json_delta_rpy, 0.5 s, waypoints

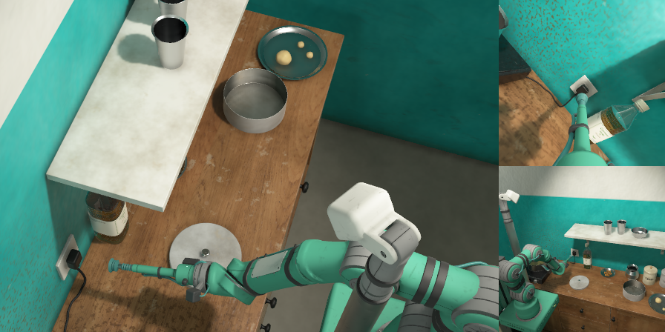R 74 687 152, -7 97 -24, 50 24 83, 40. Camera -495 279 1704, 51 10 -86, 28 -96 5

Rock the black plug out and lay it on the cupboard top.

{"arm": {"position": {"x": -4.7, "y": 34.3, "z": -17.0}, "rotation": {"roll": 6.9, "pitch": -2.5, "yaw": 0.0}}}
